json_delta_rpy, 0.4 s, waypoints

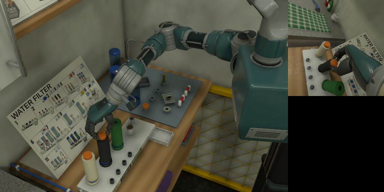R 529 -1 186, 1 3 -100, 89 46 3, 22, tips 14 28 124, 23 65 125, 6 65 125, -10 43 56, -22 42 51. Base. Camera 282 708 962, 10 -76 -64, -99 -12 -2

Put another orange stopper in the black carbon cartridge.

{"arm": {"position": {"x": -0.1, "y": -0.6, "z": -7.6}, "grip": 0.08, "thumb": {"thumb_x": 1.5, "thumb_y": 16.9, "thumb_z": -4.4}, "index": {"index_x": -0.9, "index_y": -9.0, "index_z": -2.3}, "middle": {"middle_x": -0.2, "middle_y": -6.5, "middle_z": -2.4}, "ring": {"ring_x": -0.5, "ring_y": -0.5, "ring_z": 0.4}, "little": {"little_x": 0.7, "little_y": -0.9, "little_z": 0.8}}, "base": {"forward": 0.1, "left": 0.0, "turn_left": 0.0}}
